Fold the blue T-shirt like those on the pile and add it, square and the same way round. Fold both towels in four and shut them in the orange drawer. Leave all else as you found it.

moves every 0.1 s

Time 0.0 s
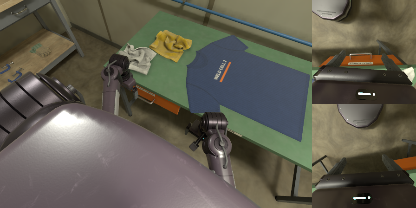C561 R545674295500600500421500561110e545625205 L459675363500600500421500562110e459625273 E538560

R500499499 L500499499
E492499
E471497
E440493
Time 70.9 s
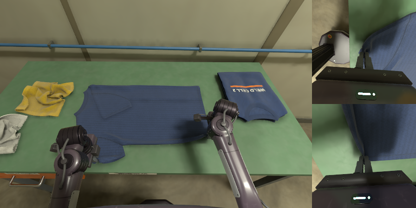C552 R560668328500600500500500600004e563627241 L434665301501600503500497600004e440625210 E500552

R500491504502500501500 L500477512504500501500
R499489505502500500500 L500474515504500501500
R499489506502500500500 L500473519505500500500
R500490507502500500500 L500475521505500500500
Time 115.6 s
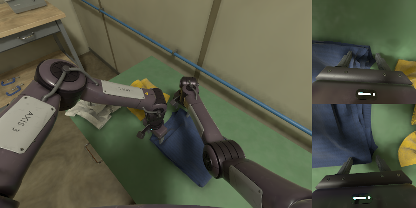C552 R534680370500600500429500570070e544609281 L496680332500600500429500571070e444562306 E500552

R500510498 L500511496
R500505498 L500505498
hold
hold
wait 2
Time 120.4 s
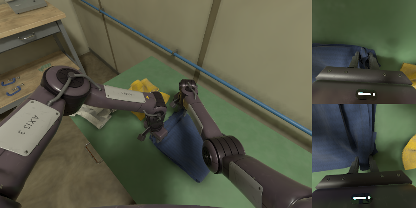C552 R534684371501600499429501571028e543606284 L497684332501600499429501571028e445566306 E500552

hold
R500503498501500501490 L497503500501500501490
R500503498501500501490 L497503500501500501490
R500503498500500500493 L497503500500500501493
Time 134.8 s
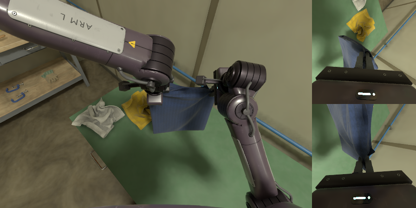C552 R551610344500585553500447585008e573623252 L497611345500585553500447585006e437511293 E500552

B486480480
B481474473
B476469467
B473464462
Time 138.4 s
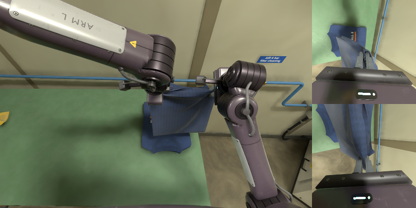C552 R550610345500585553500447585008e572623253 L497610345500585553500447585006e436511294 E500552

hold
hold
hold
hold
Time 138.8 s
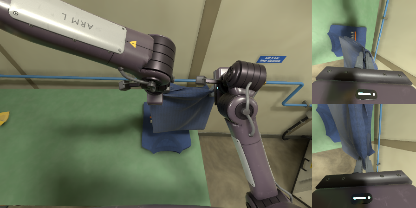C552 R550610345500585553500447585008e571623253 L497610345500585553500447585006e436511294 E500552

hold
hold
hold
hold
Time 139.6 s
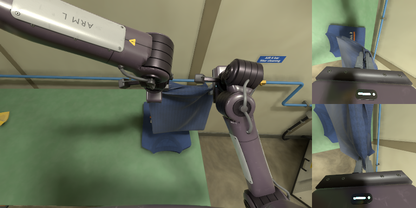C552 R550610347500584554500446584008e570622255 L496610347499585553500447585006e436511294 E500552

R494499515502500500500 L494499514503500500500
R494499517503500500500 L494499516503500500500
R494498520503500500500 L493500519503500500500
R493499523503500500500 L492500522503499500500
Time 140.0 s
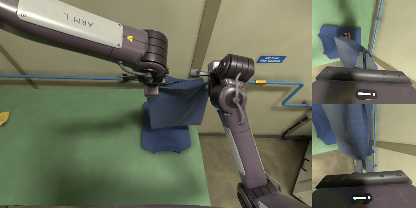C552 R547610356500582557500443582008e567622259 L493610356499582557500443582006e435513295 E500552

R493500525504499500500 L492500523503499500500
R493500524504499500500 L493500523504500500500
R493500524504500500500 L494500523504500500500e495514507
R494500524504500501500 L493500523503500500500
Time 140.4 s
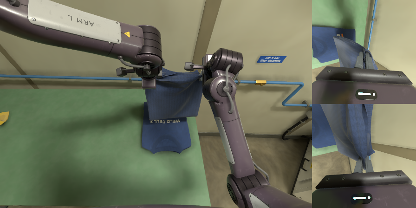C552 R545611368499579561499439579008e561620264 L491611367499579561499439579006e433517297 E500552

R494500524504500501500 L493500523503500500500
R494500524504500500500 L494500523504499500500
R495501524504500500500 L495501523504499500500e501514507
R495500524504499500500 L495501523504500500500e498517508
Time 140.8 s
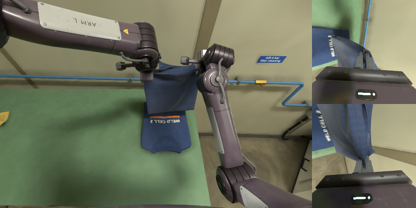C552 R542612380498576565498435576008e553618268 L488612378498576565498435576006e433521299 E500552

R495501524504499500500 L495502523504500500500
R496501524504500500500 L495502523504500500500
R496502524504500500500 L496502523505500500500e504517507
R497503524505500500500 L496504522505499500500e501521507
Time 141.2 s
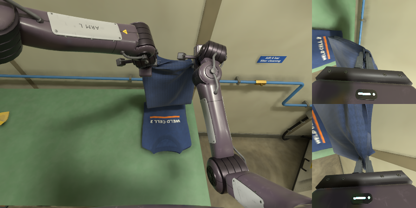C552 R541613391498572569498431572008e547615273 L487613389498572569498431572006e433527302 E500552

R496505523505500500500 L496505522505499500500
R496506523505499500500 L497505523505500500500
R497506522504499500500 L498507522504500500500e507520506
R497507522504500501500 L497508521504500500500e506524507
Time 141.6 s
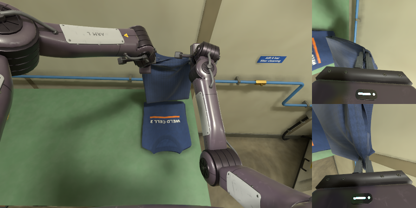C552 R539617402497568573497427568008e542612276 L485617400497568573498427568006e435535304 E500552

R497508522505500501500 L496509521505499500500
R497510522505500500500 L497509521505499500500
R498509521504500500500 L498509520504500500500
R499510520504499500500 L498509520504500500500
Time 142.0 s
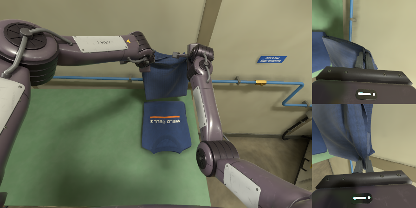C552 R538622412497564577497423564008e539607280 L484622410497564577497423563006e439543306 E500552

R499509518504499500500 L499509518504500500500e512527504
R499508516504500501500 L499509515504500500500
R499506512503500501500 L498507511503499500500
R499505509502500500500 L498504509503499500500
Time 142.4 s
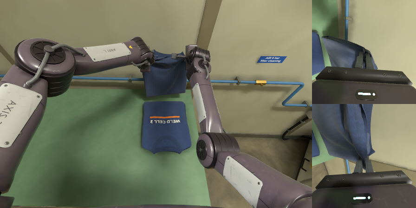C552 R537626420496560580497420560008e539604284 L484626417496560580497420560006e443551306 E500552

R500503506502500500500 L499503506502500500500
R500501503 L500502503
R500500501501500500500 L499500500501500500500
hold
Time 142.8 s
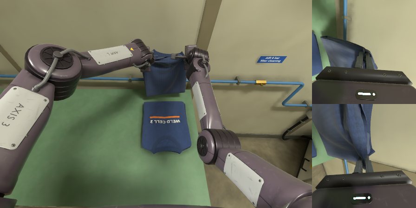C552 R537627422496559581497419559008e539602286 L484627419496559581497419559006e445554306 E500552

hold
hold
hold
hold
R501498497
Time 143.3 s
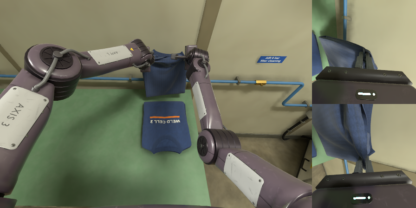C552 R537627422496559581497419559008e539602286 L484627419496559581497419559006e445554306 E500552

hold
hold
hold
L499498497
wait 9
R500499498
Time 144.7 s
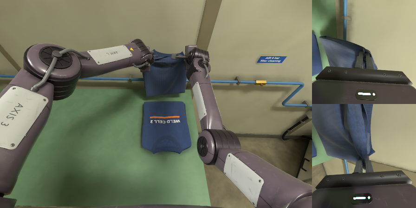C552 R538627422496559581497419559008e539602286 L484627419496559581497419559006e445554306 E500552

R500502498 L499502497
R499505497 L498506496
R498510496501499500500 L497510495
R497513495 L496513494e500516499
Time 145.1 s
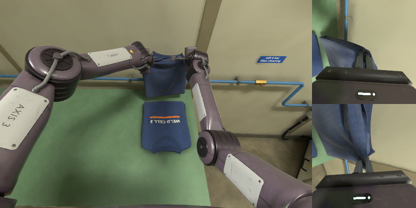C552 R537630421495559581497419559008e539603285 L483630418496559581497419559006e444555306 E500552

R496517494e502501500 L496517493501499500500e500519499
R496520492 L495520491
R498522490 L497521489
R499519489500499500500 L497519488
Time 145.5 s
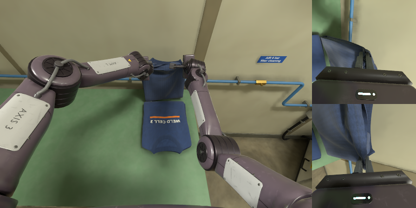C552 R536639419495558581497419558008e539605283 L482639415495559581496419558006e442561306 E500552

R499519487 L498519485500499501500
R500518485 L500518484
R501517484 L501518482
R502516483 L500516482
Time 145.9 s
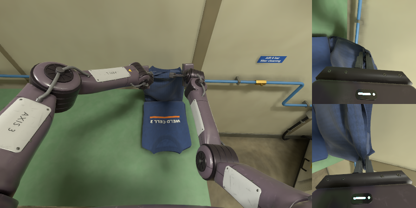C552 R536648413494559581496419559008e539610277 L481647409494559581496419559006e440564305 E500552

R502516482 L501516482
R501516482 L501516482
R501516482e507509489 L501516482e502507499
R501516482500499500500e512510489 L500516481
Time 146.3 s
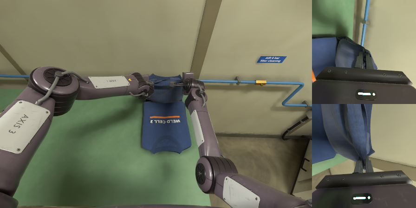C552 R536655406494559581496419559008e539615271 L482655402494559581496419559006e439567305 E500552

R502516482 L502515481
R501515482 L501515481499499500500e494515496
R501515481499500500500e506507489 L500515481e494515496
R501515481e511508489 L499515480e498510497
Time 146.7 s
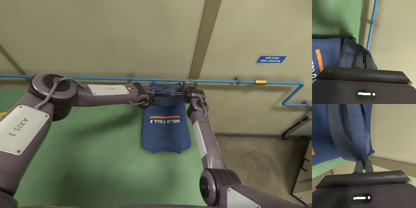C552 R537663399494560580496420559008e542620264 L482662394494560580496420559006e436571304 E500552

R501514481e508507489 L501514480500500500500
R501514480 L501515480499500500500
R501514480500500500500 L501514480
R501514480499500499500 L500513480
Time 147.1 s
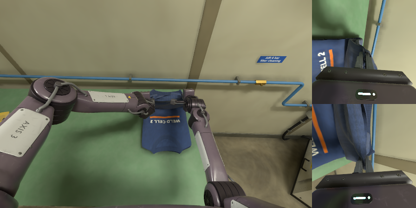C552 R537669391494560580495420560008e544623256 L483669386494560579496420560006e434574303 E500552

R501514480 L500514480
R501514480499500500500 L500514480499500500500
R501514481 L501513480
R502513481 L501514480499499500500
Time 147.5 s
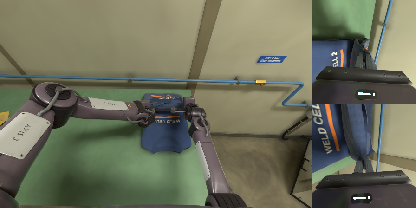C552 R538676383494561579495421561008e544625249 L483676378494561579496421561006e434577302 E500552

R502514480499500500500 L502514479
R502514479 L502513480499500500500
R501513479499500500500 L501514480e504506498
R501513480499500500500 L501513480499500500500e504506498
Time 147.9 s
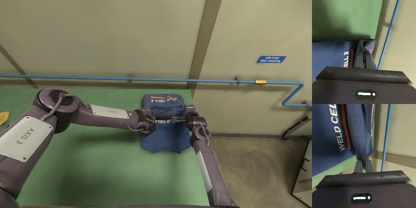C552 R539682374494563578495422562008e543627242 L484682370493563578495422562006e434580301 E500552

R501514480499500500500 L501513479e503507497
R502513479499500500500 L501513479499500500500
R502512479499500500500 L501513478499500500500
R502512478499500500500 L501512478499500500500
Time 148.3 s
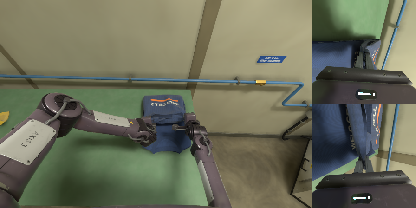C552 R539689365494564577495423564008e544627236 L485689361494564577495423564006e435584300 E500552

R501512478498500500500 L501511478499500500500
R501511478 L501511478499500500500
R501510478499500499500e505500487 L501511477498500500500
R501509478e505500486 L501509478
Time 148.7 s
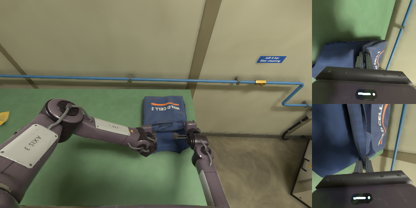C552 R540694356494566575494425565008e544627229 L485694351494566575495425566006e435587298 E500552

R502508480499500500500 L500508480
R501507483 L500506483
R500504487 L500503488499500499500
R500502491499500500500 L500502491
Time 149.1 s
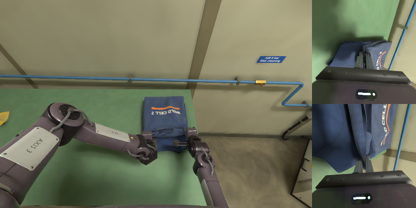C552 R540697349494566575494425566008e545627223 L485697344494567574495425566006e434589298 E500552

R500501495 L500501495
hold
hold
hold
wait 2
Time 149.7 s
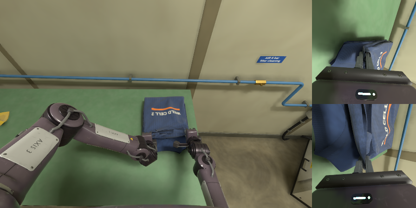C552 R540698348494567574494426567008e545627223 L486697343494567574495426567006e434590297 E500552

L500500500
hold
hold
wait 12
R500500497 L499499497
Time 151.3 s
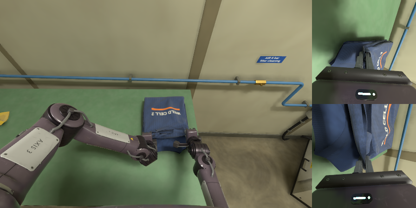C552 R540698348494567574494426567008e545627223 L486698344494567574495426567006e434590297 E500552

R500500495 L500500495
R500501492 L500500493
R500501489 L500501490
R500501488 L500501489
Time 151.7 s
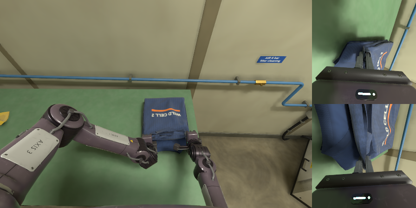C552 R540698345494567574494426567008e544627220 L486698340494567574495426567006e434590297 E500552

R500501488500501500500 L501501489
R500501489 L500501490
R500501489 L500501490500501501500
R500501492 L500501492
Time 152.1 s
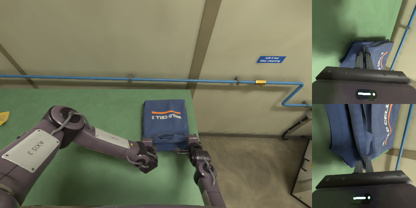C552 R540699340495567574495425567008e544626217 L486699336494567574496426567006e434591297 E500552

R500501493 L501500494
hold
L500500498
hold
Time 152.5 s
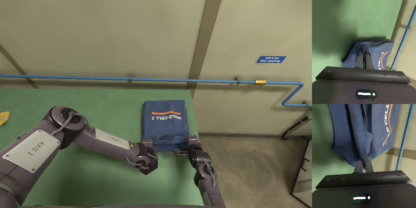C552 R540699339495567574495425566008e544626215 L486699336494567574496426567006e434591296 E500552

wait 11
R500500499500500500522 L500499499500500500524
Le503498502
hold
hold
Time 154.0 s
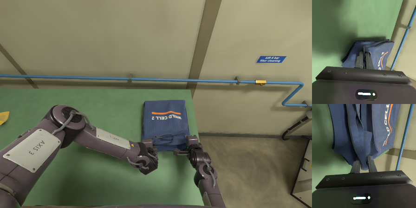C552 R540699340495566575495425566028e544626216 L486699336494567574496426567006e435591297 E500552

R500501497
hold
R500501498
R500500497 L500500497
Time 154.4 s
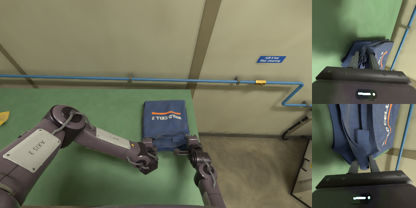C552 R540699340495566575495425566029e544626215 L486699336494567574496426567030e435591297 E500552

R500500494 L500500495
R500499491 L501499491500500499500
R501498488 L501498488
R501497487 L501497487
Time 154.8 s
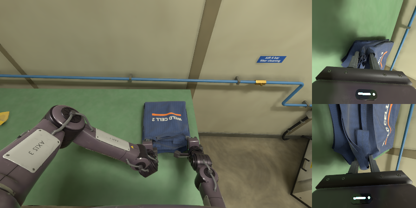C552 R541699336495567574495426567030e544625212 L487699332495567574495426567030e435591297 E500552

R501497487 L501497487
R500496488500501500500 L500497488
R500496488 L500496488
R500496490500500500500 L500497490
